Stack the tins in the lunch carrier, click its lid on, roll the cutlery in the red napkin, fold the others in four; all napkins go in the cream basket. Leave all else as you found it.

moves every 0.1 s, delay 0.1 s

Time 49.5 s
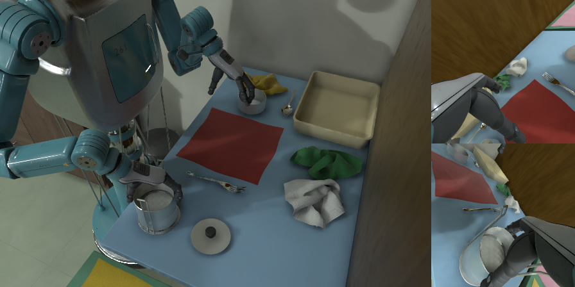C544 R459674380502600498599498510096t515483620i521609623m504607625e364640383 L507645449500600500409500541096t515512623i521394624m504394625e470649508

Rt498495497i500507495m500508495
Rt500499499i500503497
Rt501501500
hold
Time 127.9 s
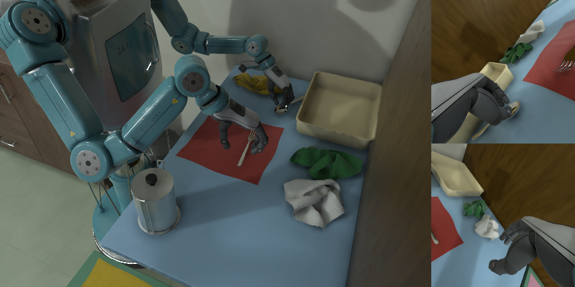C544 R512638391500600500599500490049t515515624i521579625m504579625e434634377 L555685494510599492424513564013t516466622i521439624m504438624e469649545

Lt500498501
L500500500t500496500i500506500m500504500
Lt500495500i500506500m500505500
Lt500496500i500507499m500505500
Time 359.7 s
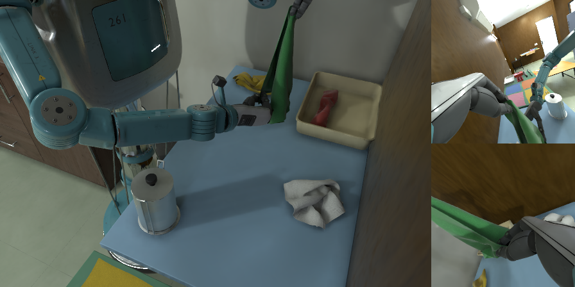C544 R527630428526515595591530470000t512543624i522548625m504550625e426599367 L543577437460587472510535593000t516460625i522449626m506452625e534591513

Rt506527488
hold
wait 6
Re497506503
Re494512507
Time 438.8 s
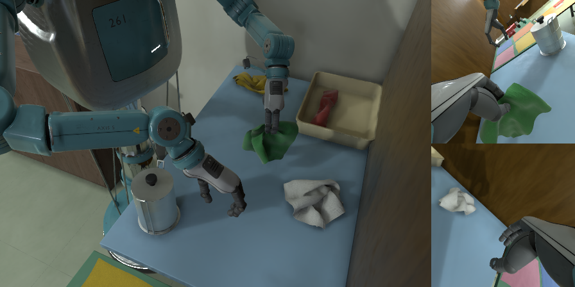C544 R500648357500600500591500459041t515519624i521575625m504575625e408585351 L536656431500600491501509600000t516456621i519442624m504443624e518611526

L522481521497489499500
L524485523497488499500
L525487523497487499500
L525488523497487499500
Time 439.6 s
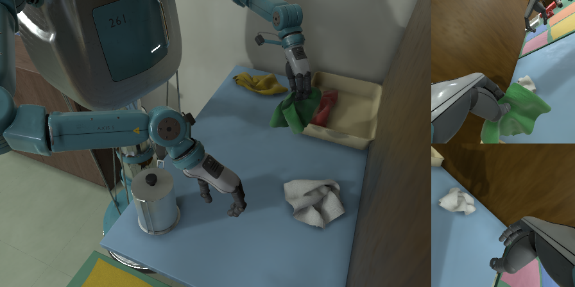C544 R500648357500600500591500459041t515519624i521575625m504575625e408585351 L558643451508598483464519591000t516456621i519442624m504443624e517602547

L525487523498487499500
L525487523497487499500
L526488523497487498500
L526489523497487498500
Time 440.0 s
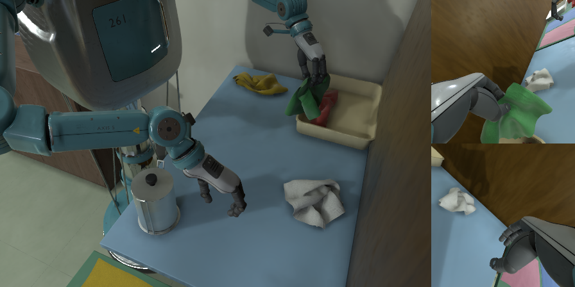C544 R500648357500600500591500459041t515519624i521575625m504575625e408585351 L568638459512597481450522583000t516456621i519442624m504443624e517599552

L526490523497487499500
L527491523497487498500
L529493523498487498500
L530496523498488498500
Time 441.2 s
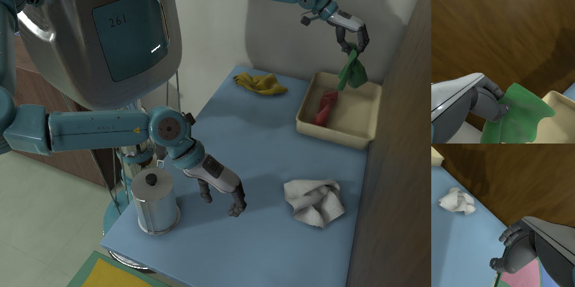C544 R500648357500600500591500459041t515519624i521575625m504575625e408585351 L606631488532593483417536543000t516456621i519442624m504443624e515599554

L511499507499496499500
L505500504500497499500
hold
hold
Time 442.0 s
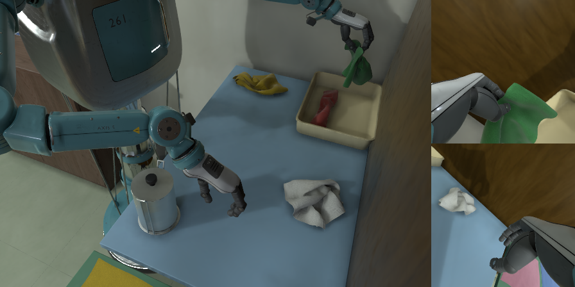C544 R500648357500600500591500459041t515519624i521575625m504575625e408585351 L610631491534593485416538538000t516456621i519442624m504443624e515600552

R500502500e499505501 L500502500
R500508500e497520504 L500508500e500508499
R500516500e496535506 L500516500e500517498
R500523500e496542508 L501523500e500524498
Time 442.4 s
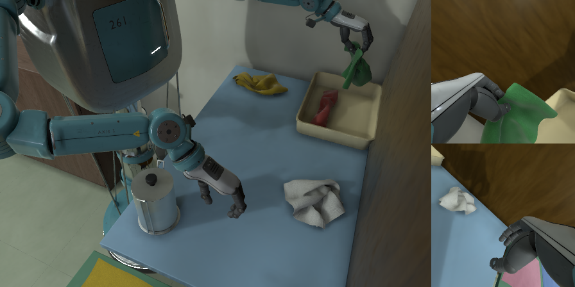C544 R500652357500600500591500459041t515519624i521575625m504575625e407593353 L610635491534593485416538538000t516456621i519442624m504443624e515604552

R500527500e497544509 L501527499e499526497
R500524500e498538507 L500524500e500524498
R500521500e499533505 L500521500e500522499
R500520500e500531504 L500519500e501521499
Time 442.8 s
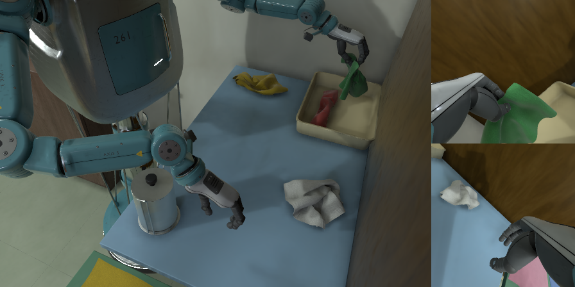C544 R500662357500600500591500459041t515519624i521575625m504575625e406610356 L610645491534593485416538538000t516456621i519442624m504443624e515614551

R500520500e499532505 L500520500e500522499
R500519500e500533505 L500519500e500521500
R500515500e500532505 L500515500e501520501
R500508500e500527506 Le501515501
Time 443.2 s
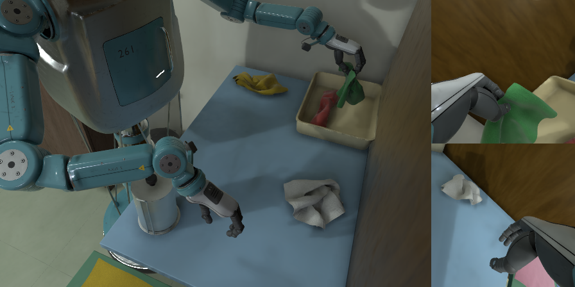C544 R500670357500600500591500459041t515519624i521575625m504575625e405620357 L610652491534593485416538538000t516456621i519442624m504443624e515621551

Re500515505
hold
hold
R500501500
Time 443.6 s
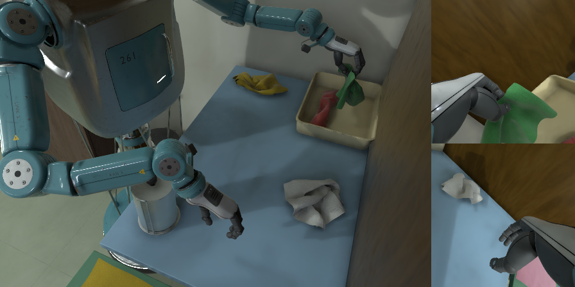C544 R500671357500600500591500459041t515519624i521575625m504575625e405627359 L610653491535593485416538538000t516456621i519442624m504443624e515625551

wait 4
R500500500
hold
hold
L502501501
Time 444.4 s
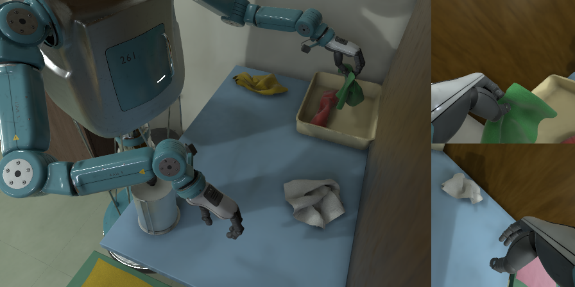C544 R500671357500600500591500459041t515519624i521575625m504575625e405627359 L610653491534593485416538538000t516456621i519442624m504443624e515625551

L506502501
L512504502
L517505503499500499500
L522506504499500498500
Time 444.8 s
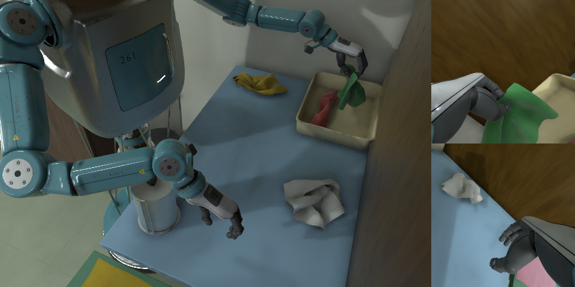C544 R500671357500600500591500459041t515519624i521575625m504575625e405627359 L615655492535592484416538538000t516456621i519442624m504443624e517624549

L524507504
L525508504499500499500
L525508504499500498500
L523507504
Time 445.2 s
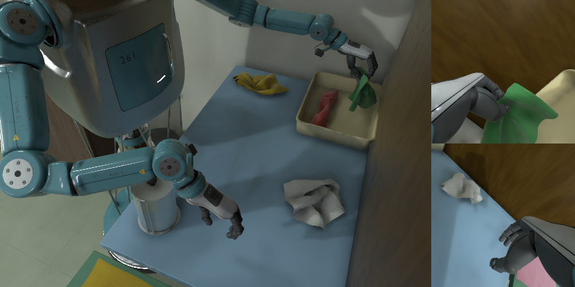C544 R500671357500600500591500459041t515519624i521575625m504575625e405627359 L624658493536592483416540538000t516456621i519442624m504443624e522623545

L520505504500500498500
L514503503
L508502502
L504501501
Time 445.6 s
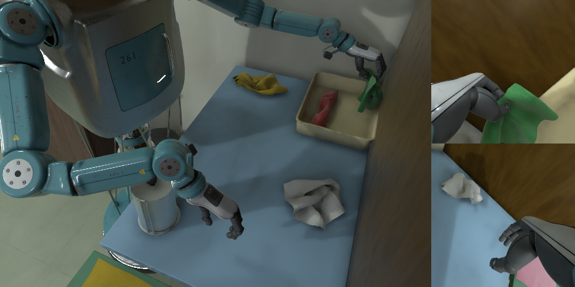C544 R500671357500600500591500459041t515519624i521575625m504575625e405627359 L632660495538591483417542538000t516456621i519442624m504443624e527621539

hold
hold
hold
hold
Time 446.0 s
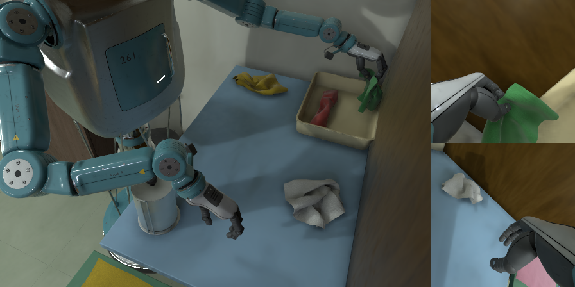C544 R500671357500600500591500459041t515519624i521575625m504575625e405627359 L632660495538591483417542538000t516456621i519442624m504443624e527620539

hold
hold
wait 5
L501504499
L502508499
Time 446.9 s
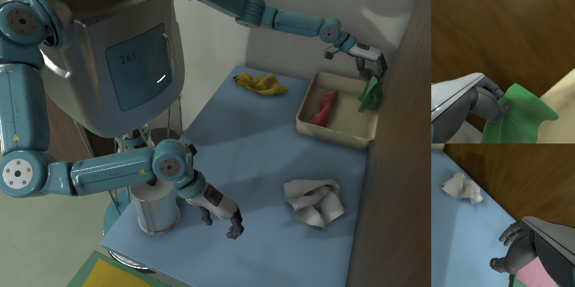C544 R500671357500600500591500459041t515519624i521575625m504575625e405627359 L632660495538591483417542538000t516456621i519442624m504443624e527620539

L504512499
L505514498
L505516498
L505516498
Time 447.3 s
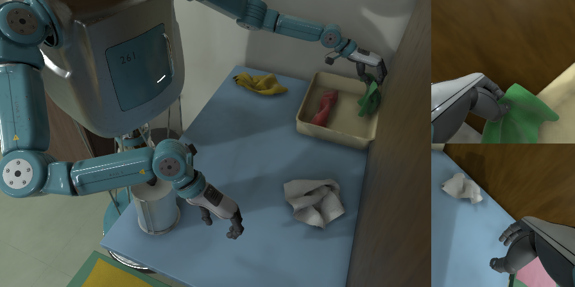C544 R500671357500600500591500459041t515519624i521575625m504575625e405627359 L634666494538591483417542538000t516456621i519442624m504443624e529621534

L504515499
L502514500500499500500
L500514500
L499514501
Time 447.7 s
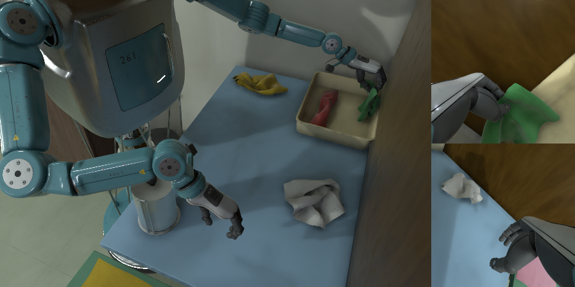C544 R500671357500600500591500459041t515519624i521575625m504575625e405627359 L635672494538591483417542537000t516456621i519442624m504443624e530622530

L497510502
L494508502
L492505504
L491503505
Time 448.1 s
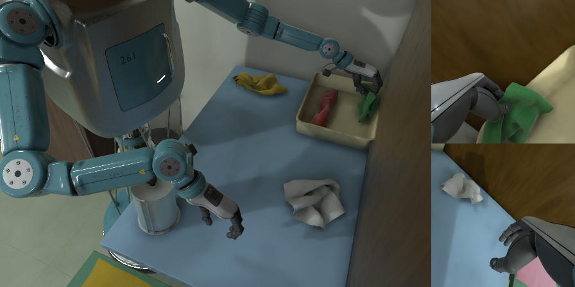C544 R500671357500600500591500459041t515519624i521575625m504575625e405627359 L633676495538591483417542537000t516456621i519442624m504443624e529623530

L490503505
L490503504
L490503504
L490503504
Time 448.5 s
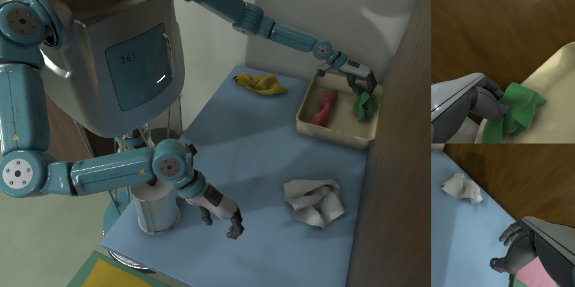C544 R500671357500600500591500459041t515519624i521575625m504575625e405627359 L629677497538591483417542537000t516456621i519442624m504443624e525625535

L490505504
L491506504
L492506504
L493506504500501501500
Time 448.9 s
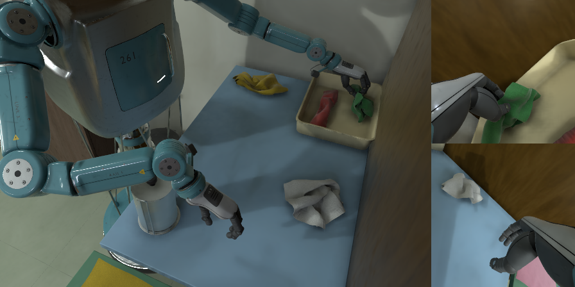C544 R500671357500600500591500459041t515519624i521575625m504575625e405627359 L625679499538591483417542537000t516456621i519442624m504443624e521628539

L493508503
L493508503
L492508503
L493508503500499501500
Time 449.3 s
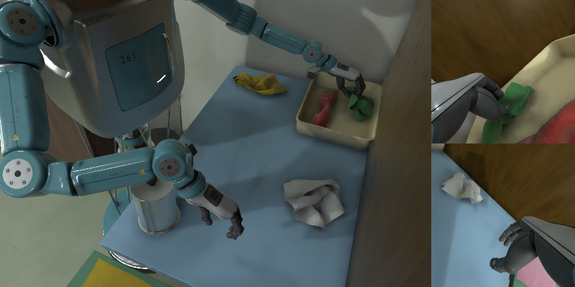C544 R500671357500600500591500459041t515519624i521575625m504575625e405627359 L621683500538591483417541538000t516456621i519442624m504443624e519628541

L494509503
L495509502501500501500
L495510502
L495510502
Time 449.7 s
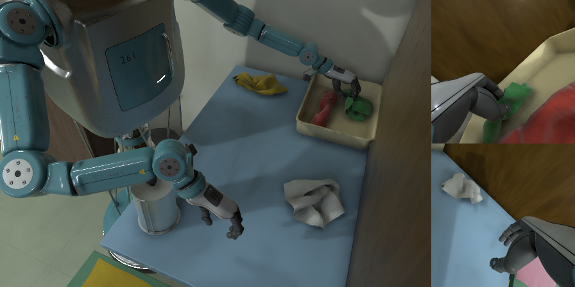C544 R500671357500600500591500459041t515519624i521575625m504575625e405627359 L619686501536592484416540538000t516456621i519442624m504443624e518629542

L496508502500500501500
L497506501
L499503501
hold
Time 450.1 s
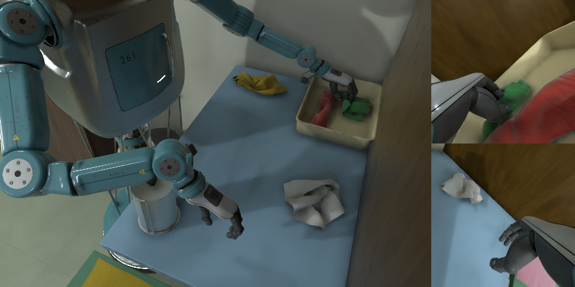C544 R500671357500600500591500459041t515519624i521575625m504575625e405627359 L618689502536592484416539538000t516456621i519442624m504443624e518630542

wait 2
L500499500t502484493i501514494m500506497
L500497500t500496498i501506498m500501499
Lt499510502i501497500m500494500
Lt498515503i501494501m500492501
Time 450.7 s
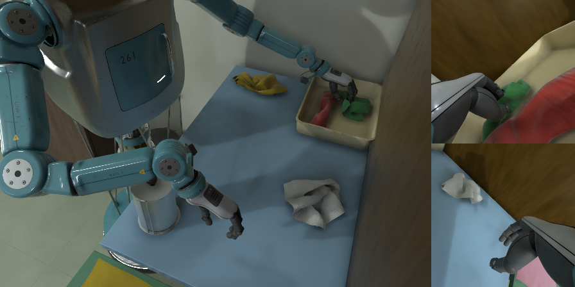C544 R500671357500600500591500459041t515519624i521575625m504575625e405627359 L618689502536592484416539538000t517456621i520442624m504443624e517630542

Lt498516503i501492501m500492501
Lt499509502i500495501m500496501
hold
Lt501500500m500501500
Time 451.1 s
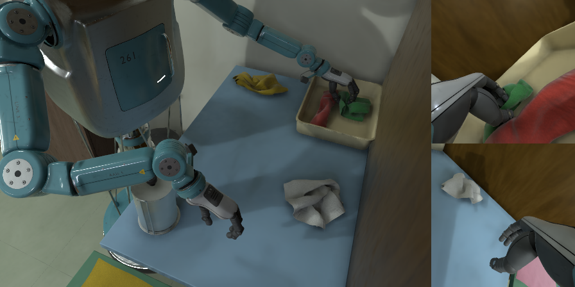C544 R500671357500600500591500459041t515519624i521575625m504575625e405627359 L618689502536592484416539538022t515472624i521435625m504435625e517630542

hold
Lm500499500
Lm500499500
Lt500501500
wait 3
L499499500
L499498501i500499500m500499500
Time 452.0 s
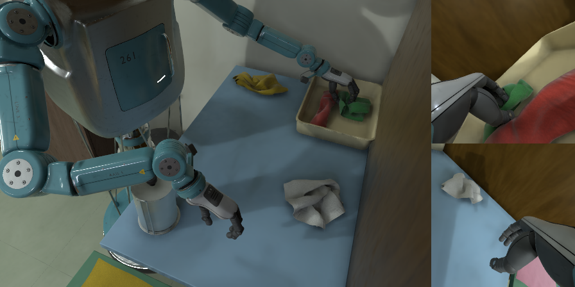C544 R500671357500600500591500459041t515519624i521575625m504575625e405627359 L618689502536592484416539538023t515473624i521435625m504434625e517630542

L497496501
L496493502t500501500i500498500m500498500
L494492503m500499500
L492491504
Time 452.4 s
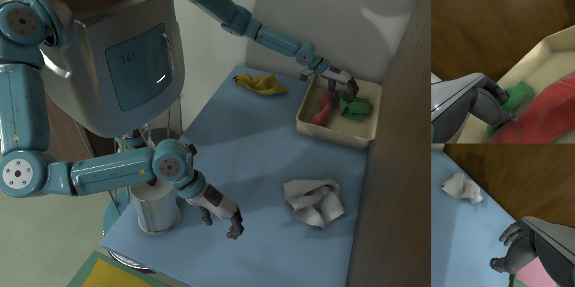C544 R500671357500600500591500459041t515519624i521575625m504575625e405627359 L616686502536592484416539538025t515473624i521433625m504433625e516630544

L490491504
L489492504
L489491505
L489489505t500502500i500499500m500499500
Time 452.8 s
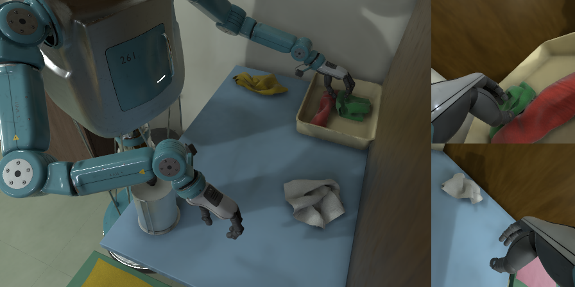C544 R500671357500600500591500459041t515519624i521575625m504575625e405627359 L612683504536592484416539538026t515473624i521433625m504433625e511631548

L489485503
L490482501t500503500i500498500m500498500
L490479500501501500500
L489476499t500502500i500497500m500497500
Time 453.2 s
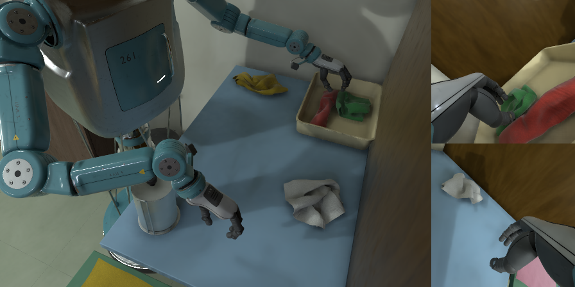C544 R500671357500600500591500459041t515519624i521575625m504575625e405627359 L607675505536592484416539538030t515476624i521431625m504431625e505631554

L487474496501500502500t500503500i500497500m500497500
L486473494t500502500
L487474493501500502500t500505500i500496500m500496500
L488478493501500503500
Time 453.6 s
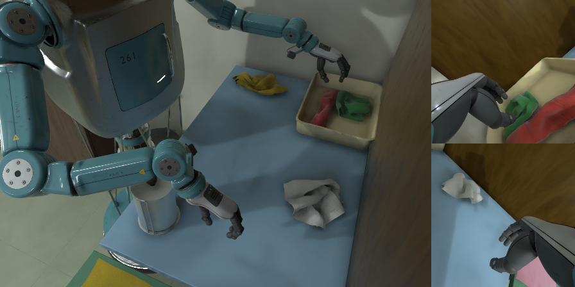C544 R500671357500600500591500459041t515519624i521575625m504575625e405627359 L602665504534593485415537539035t515478624i521428625m504428625e503630556

L491484495
L494490497
L497495499500500501500
hold
